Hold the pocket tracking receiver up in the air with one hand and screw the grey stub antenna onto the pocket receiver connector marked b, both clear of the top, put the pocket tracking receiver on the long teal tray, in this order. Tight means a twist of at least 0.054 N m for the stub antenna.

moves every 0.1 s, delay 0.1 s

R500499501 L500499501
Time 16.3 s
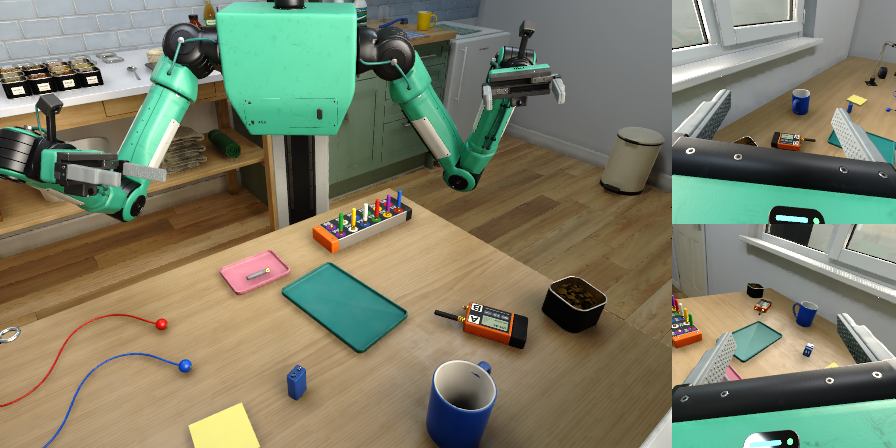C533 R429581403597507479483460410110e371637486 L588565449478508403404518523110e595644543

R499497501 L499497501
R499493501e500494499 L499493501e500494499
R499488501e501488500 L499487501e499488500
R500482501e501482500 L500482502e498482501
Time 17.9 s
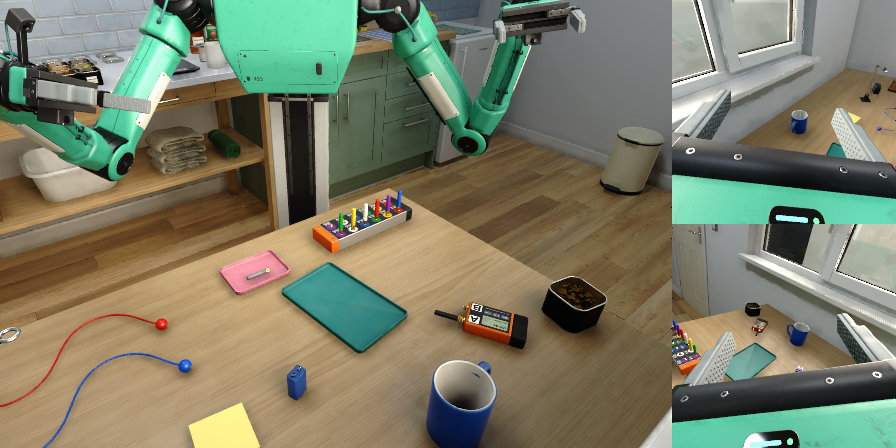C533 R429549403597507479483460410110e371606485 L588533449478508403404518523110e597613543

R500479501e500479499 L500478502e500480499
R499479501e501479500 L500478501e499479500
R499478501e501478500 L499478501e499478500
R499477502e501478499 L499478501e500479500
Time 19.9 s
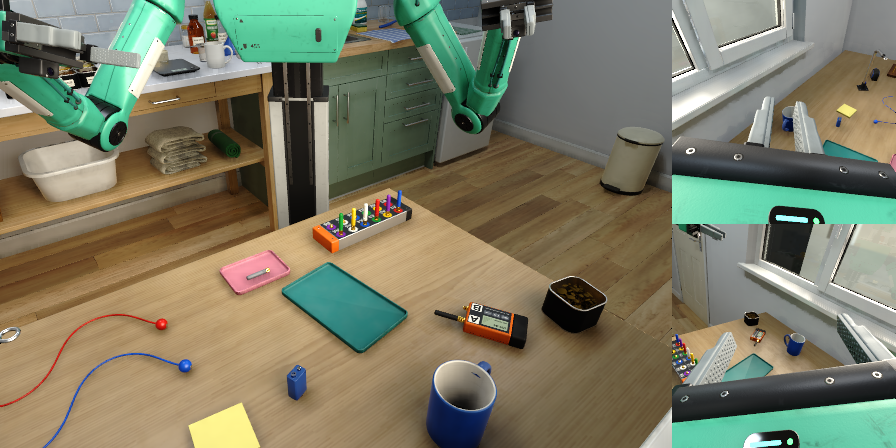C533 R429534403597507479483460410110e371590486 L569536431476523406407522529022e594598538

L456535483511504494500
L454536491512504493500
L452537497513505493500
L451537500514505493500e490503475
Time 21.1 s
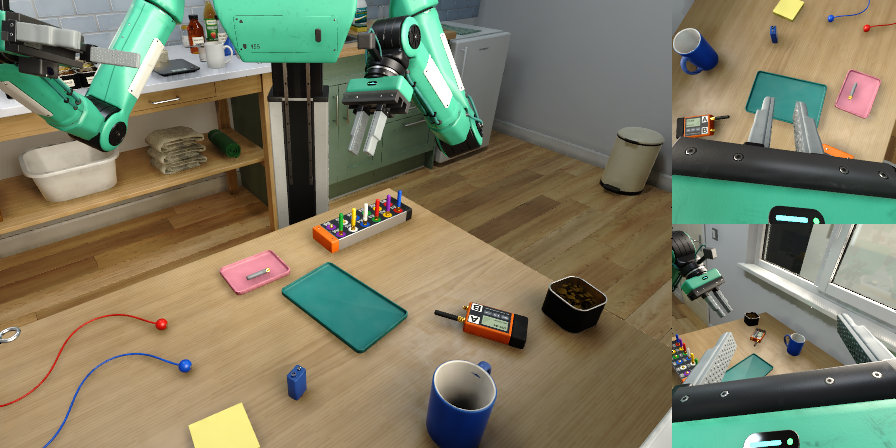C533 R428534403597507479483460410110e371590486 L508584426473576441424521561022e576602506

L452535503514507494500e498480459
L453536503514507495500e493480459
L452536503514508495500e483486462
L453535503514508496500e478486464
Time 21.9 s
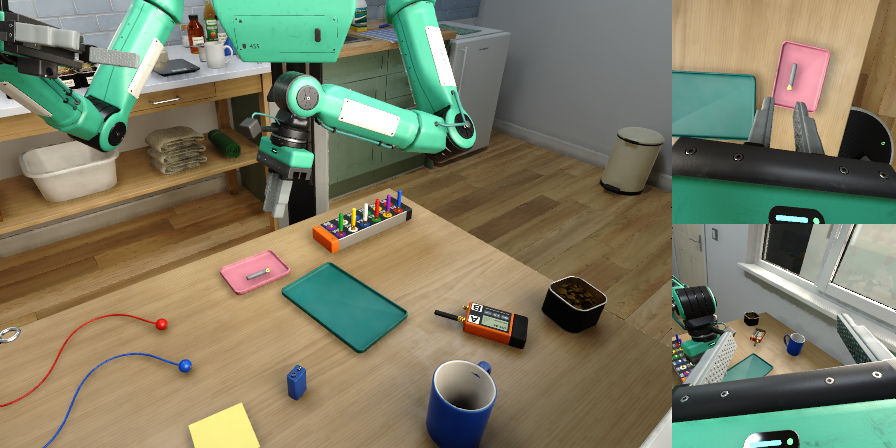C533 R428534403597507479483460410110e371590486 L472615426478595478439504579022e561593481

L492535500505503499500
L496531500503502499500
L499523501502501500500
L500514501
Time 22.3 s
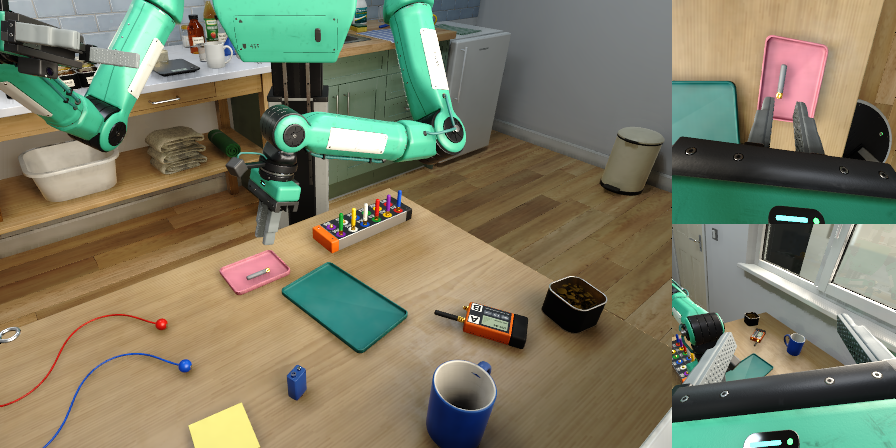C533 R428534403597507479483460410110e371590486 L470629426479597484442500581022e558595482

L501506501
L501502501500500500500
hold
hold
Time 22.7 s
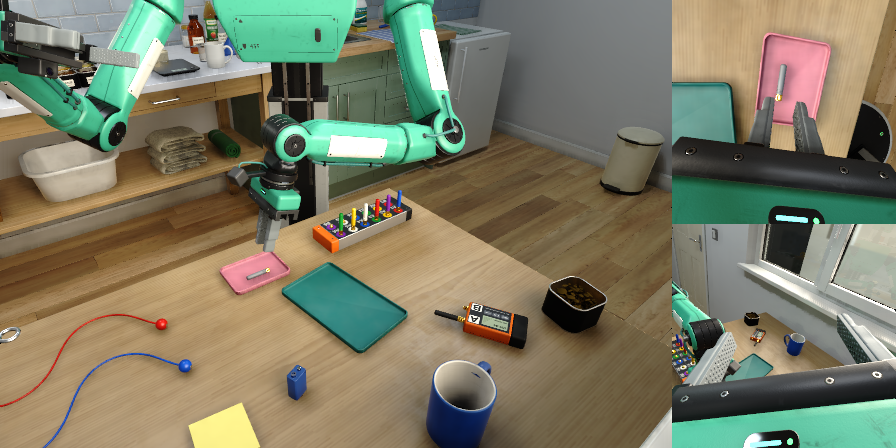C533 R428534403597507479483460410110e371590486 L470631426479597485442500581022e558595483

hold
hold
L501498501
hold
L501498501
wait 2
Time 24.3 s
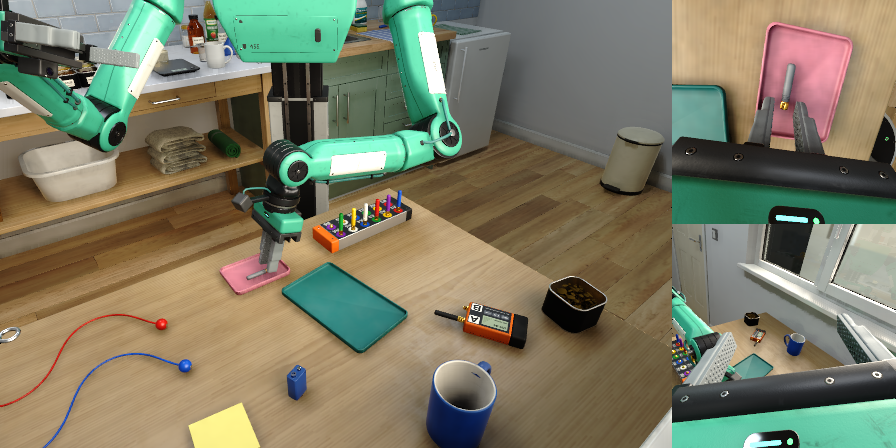C533 R428534403597507479483460410110e371590486 L470644425479597485440500580022e557598487

L500503500
hold
hold
R501499501500500500460 L501499501500500500479
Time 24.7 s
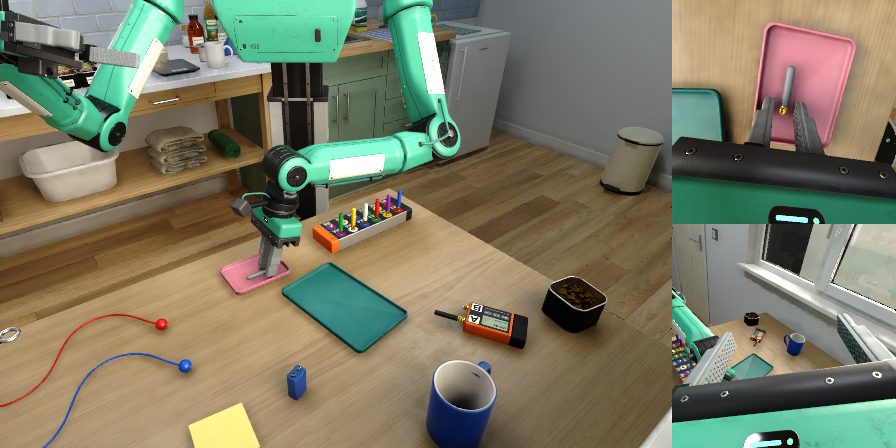C533 R428534403597507479483460410110e371590486 L470645425479597485440500580022e557598487

R501499501500500500460
R501499501500500500460
R501499501500500500460
R501499501500500500468
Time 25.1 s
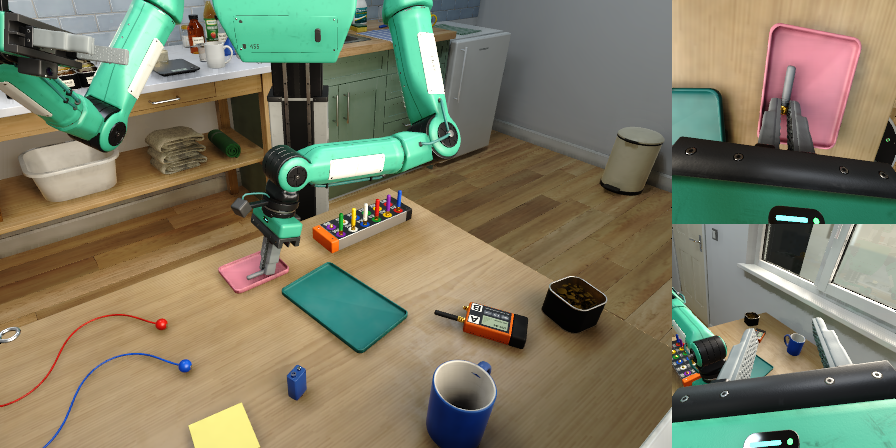C533 R428534403597507479483460410039e371590486 L470645425479597485440500580008e557598487

hold
hold
R505500503498500501500 L500495501
R511503505495499503500 L501489501
R522507509491497506500 L502479501
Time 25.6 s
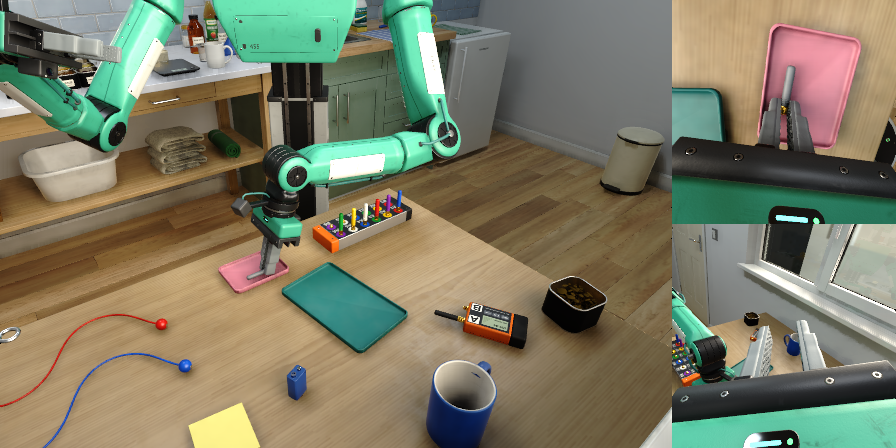C533 R429535403597507479484458411028e371591487 L470643425479597485440500580008e557598486

R532512512487496509500 L502469502500501501500
R541515515483494510500 L504461503500502502500
R547518517481493512500 L507458503500503502500
R549519518480492513500e517506497 L514458502500505503500e514491494
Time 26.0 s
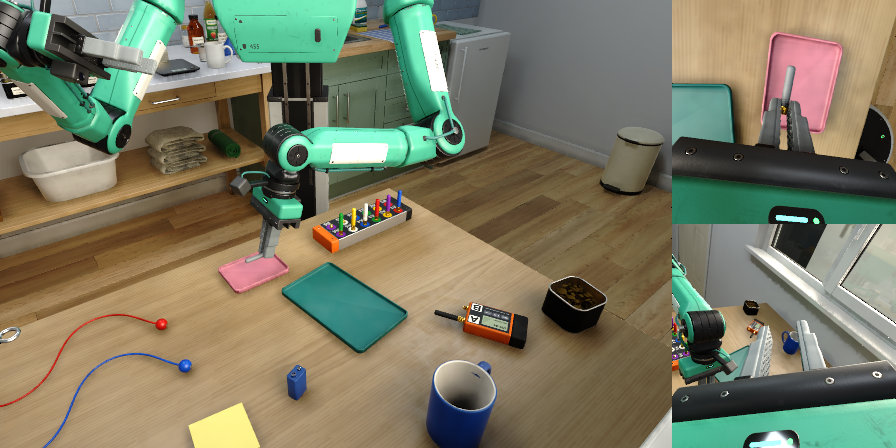C533 R443540408597516483496439421028e375593487 L471630425477596485442499581008e560595483

R549520518479491512500 L523459502500508506500e524491499
R548519518479490512500 L533462502499511508500e536489504
R549519518479490512500 L540462502498513510500e544487508
R549519518480489511500 L543463503498515511500
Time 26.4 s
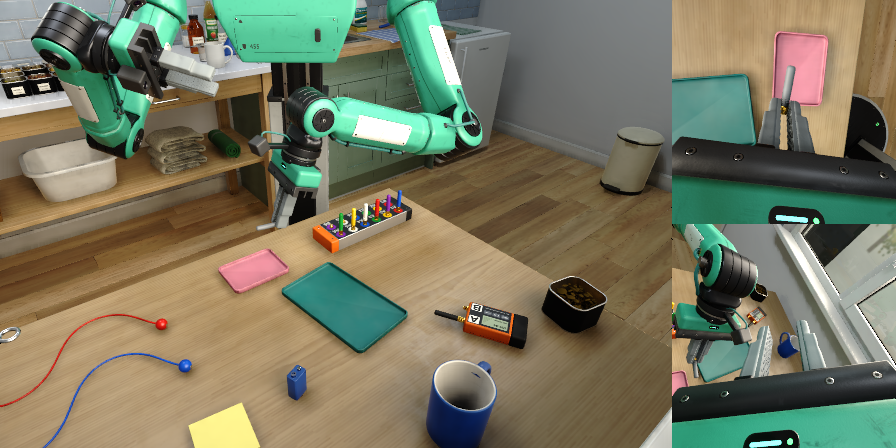C533 R464549415595529489518419444028e382594485 L481613426467593487453496588008e574590484

R549519519480488511500 L544463503498515512500
R548519518480487510500 L544463503497515512500
R547519518481487510500e521497489 L544463503496514512500
R545519517483488509500e522498489 L544463503496514512500
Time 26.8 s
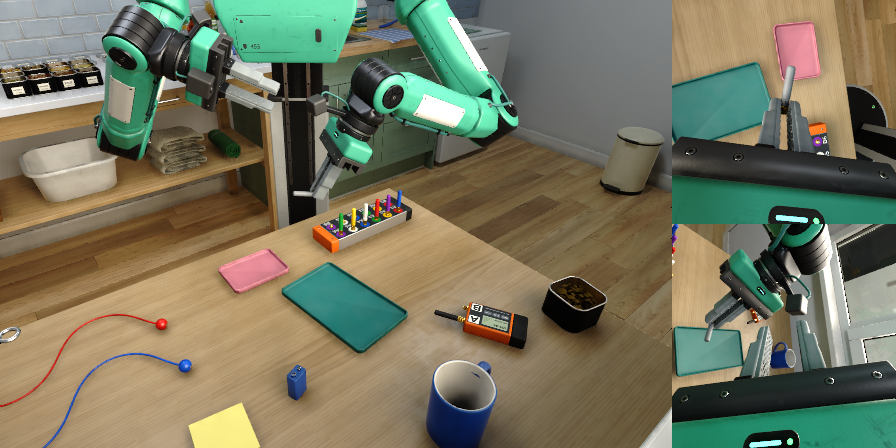C533 R484558423591541496538411474028e390594481 L500598427449586492474493596008e594582492

R542517515485489508500e521497489 L543463503495513513500
R537516511488491505500e520498492 L540465503495512512500
R531515507493494503500e519500495 L536468503495511511500
R525513504497497502500e517501498 L527476502496508508500
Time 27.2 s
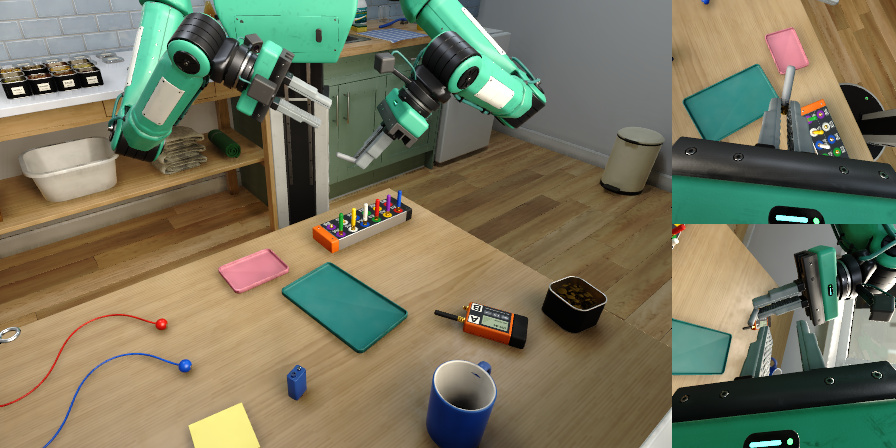C533 R502566428587549500549413498028e398593478 L518583429434575497493497600008e606576500

R520511502 L517484502498505505500
R514508501 L507492502499503502500
R509505501 L501497501
R504502501
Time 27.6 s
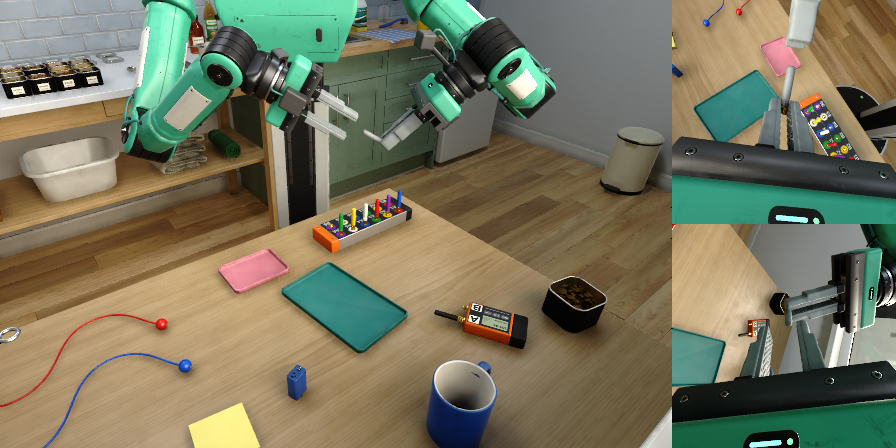C533 R510570428586550501550414500028e403594478 L524577429429570500500500600008e609574502

hold
hold
hold
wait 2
R498498502 L497500501
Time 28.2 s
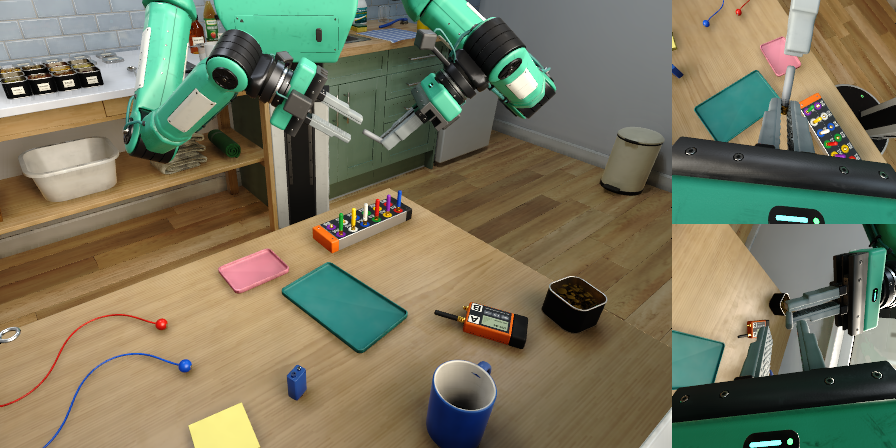C533 R511571428586550500550414500028e403594478 L524577429429571500500500600008e609574502

R497498503
hold
hold
hold
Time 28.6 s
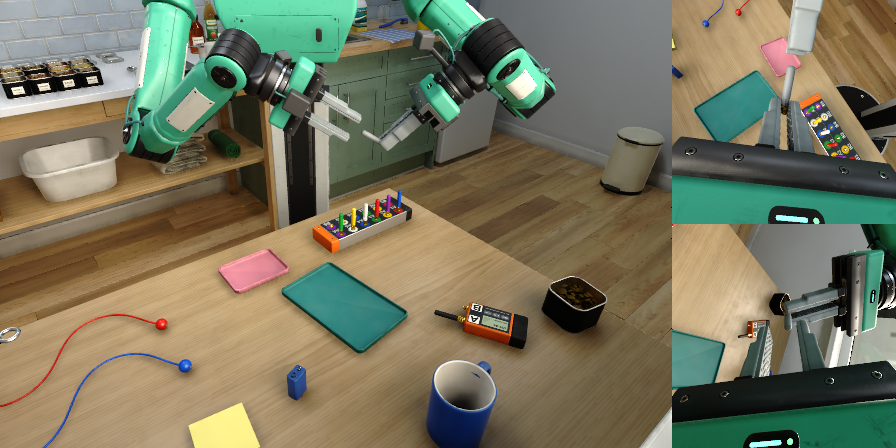C533 R510571429586550500550414500028e403594478 L524578429429571500500500600008e608574502

R503500500499500499500
R507501499
R511503499
R512504499500501499500
R512505499
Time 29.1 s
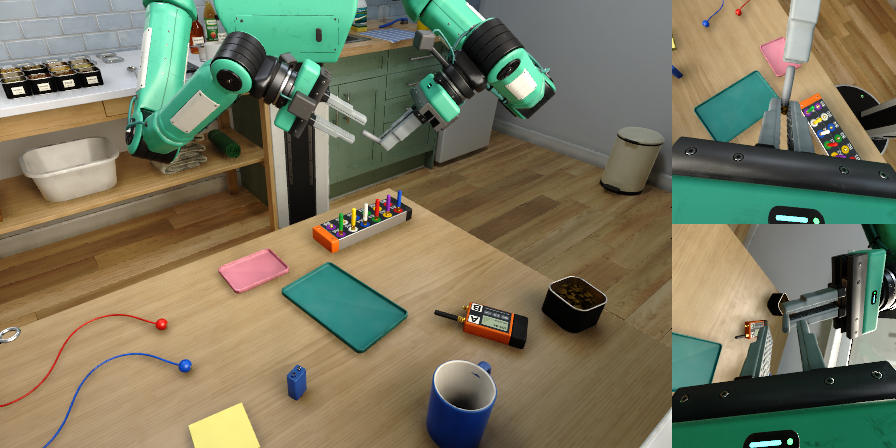C533 R514572428587550500550413501028e406594478 L524578429429571500500500600008e608574502

R511506501
R509504501
R506503501
R503501501
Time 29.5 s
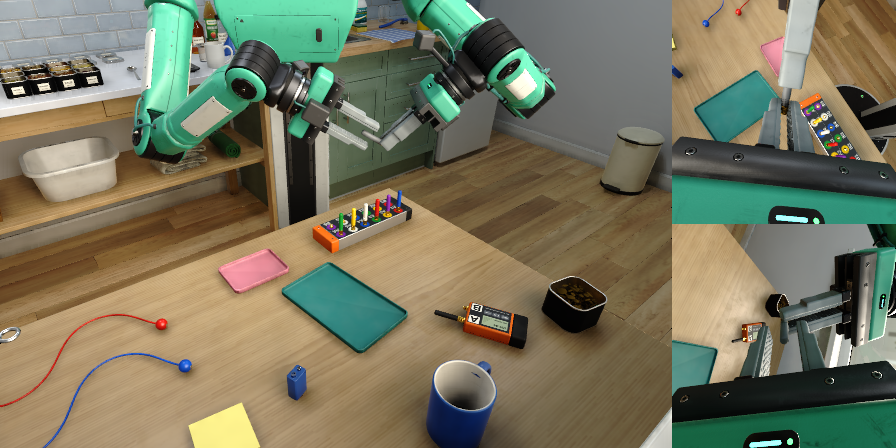C533 R519574428587549499549413500028e408594478 L524578429429571500500500600008e608574502

hold
hold
hold
R499499501500500500472
hold
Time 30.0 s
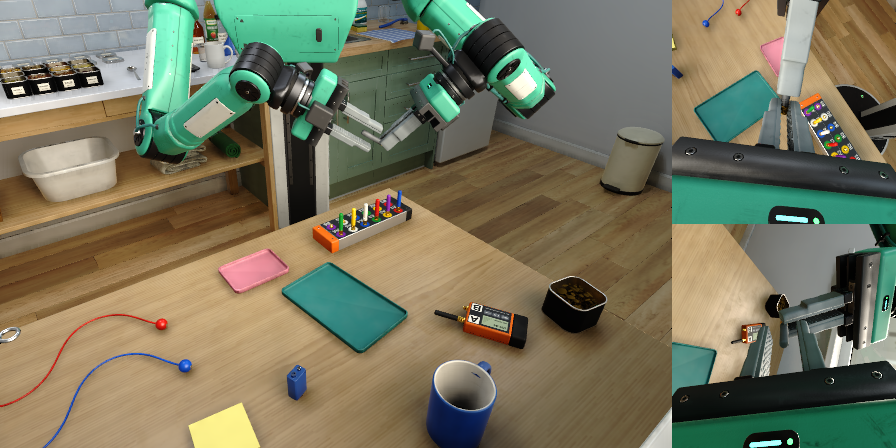C533 R520575428587549499549413500028e409595478 L524578429429571500500500600008e608574502

hold
hold
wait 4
L499499501500500500540
L499499501500500500540
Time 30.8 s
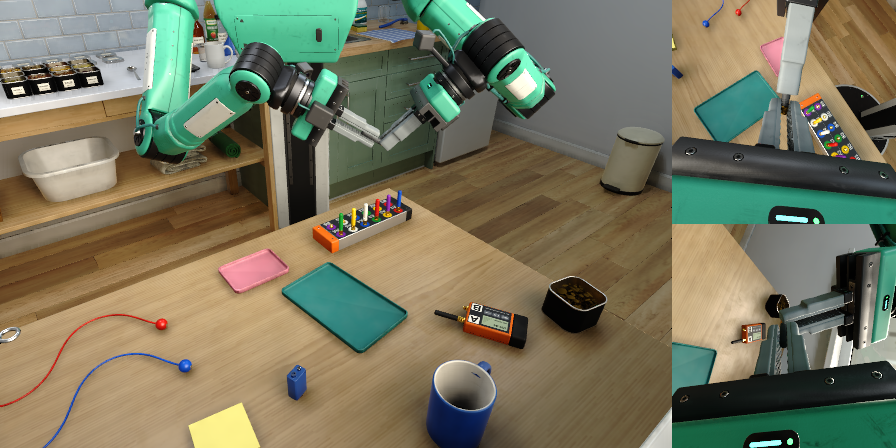C533 R520575428587549499549413500008e409595478 L524578429429570500500500600008e608574502

L498499502500500500540
L498499502500500500540
L499499501500500500536
hold
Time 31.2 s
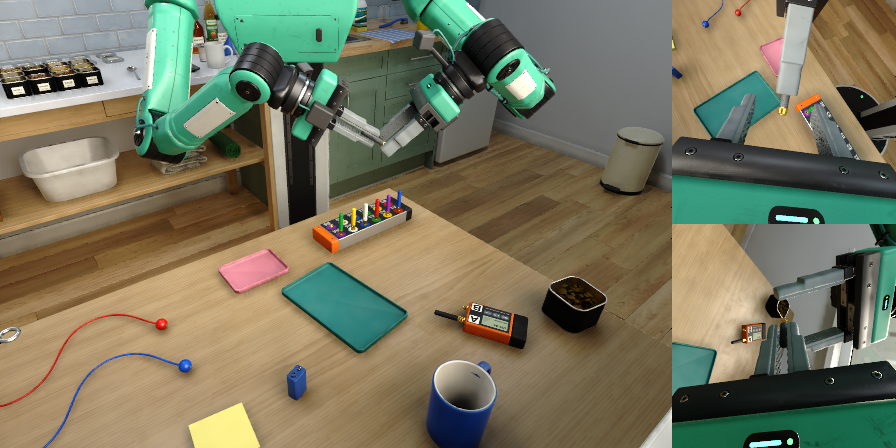C533 R520575428587549499549413500008e409595478 L524578429429570500500500600082e608574502

hold
hold
L501498501
L505498501
L513498501501499499500
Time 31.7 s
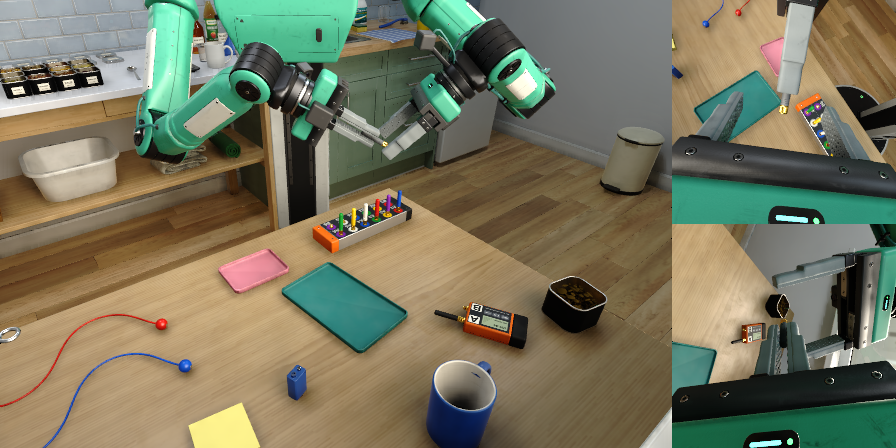C533 R520575428587549499549413500008e409594478 L525577429429570500500500600085e609574502

L521498500502498499500e507496506
L523500497505494497500
L520505493509489494500
L515510490513483492500
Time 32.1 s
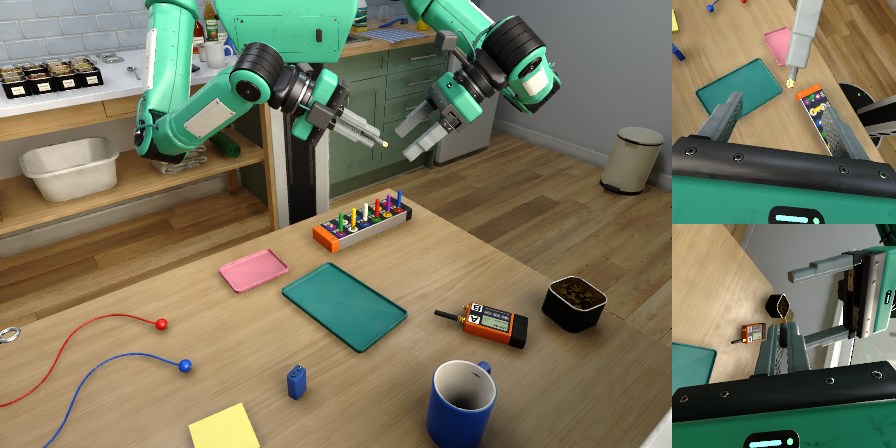C533 R520575428587549499549413500008e409595478 L534578427432573499491493599085e612571504

L512514487516479490500
L510516486517476489500
L510516486517474489500
L510516486516473489500
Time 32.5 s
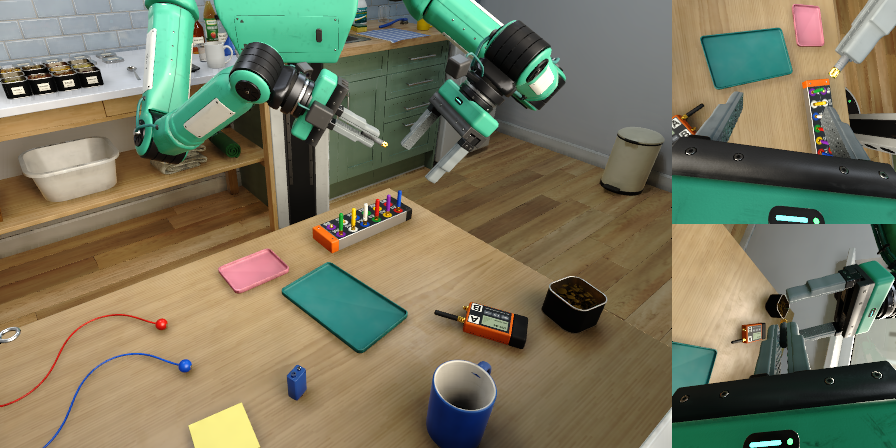C533 R519575428587549499549413500008e409595478 L539585421444583497456474586085e612569500

L510515486515473489500
L510515486513472489500e491501487
L511515486512471489500e490502487
L511515486511471489500e490502487
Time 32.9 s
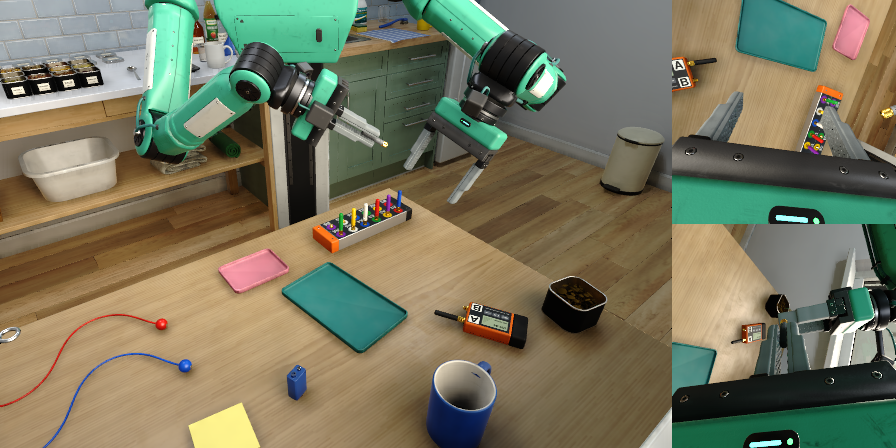C533 R520575428587549499549413500008e409595478 L544592415459591495422468554085e609568496

L511514486510471490500
R499499501499500500500 L510515486508471490500
R499499501498499500500e503501501 L510515485507470490500
R499499501495497500500 L511515486506469490500
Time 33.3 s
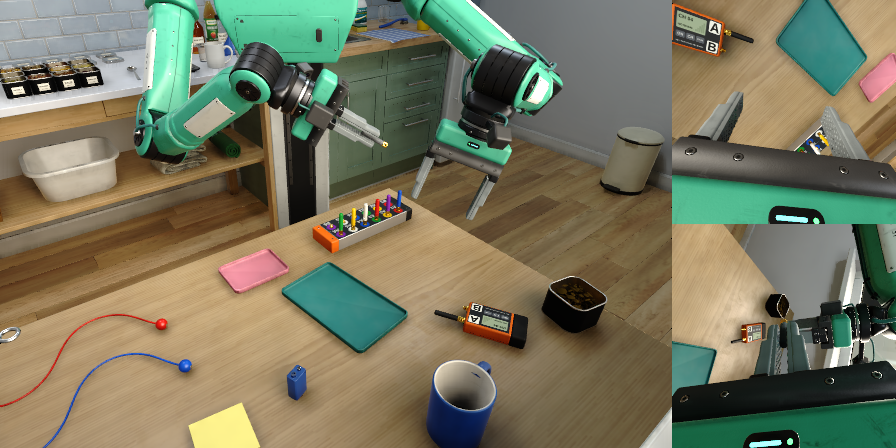C533 R520575428587549499549413501008e409595478 L549599408476597493404477512085e605569491

R499499502493496500500 L511514486505469490500
R499499502490495500500 L511514486503469490500
R499499501487493500500 L511514486502469490500
R499499501485491500500 L511514486501469491500
